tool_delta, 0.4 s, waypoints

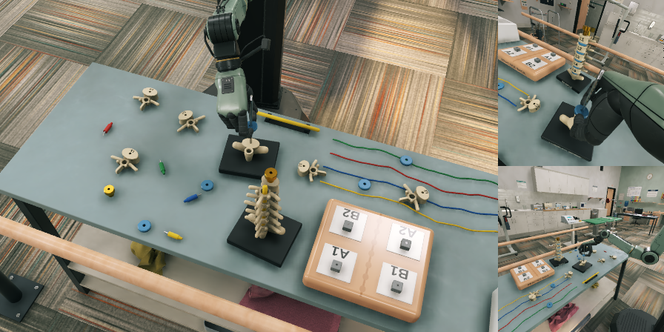R 12 971 835, 33 94 -9, -18 -3 -98, 13, tips 23 33 129, 23 77 132, 8 54 77, -14 52 68. Base. Camera 1097, 0 81 59, 100 -1 0

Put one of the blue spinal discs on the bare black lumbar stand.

R480498554499500500487t499505498i502490495m500500500r500500500 B500500500
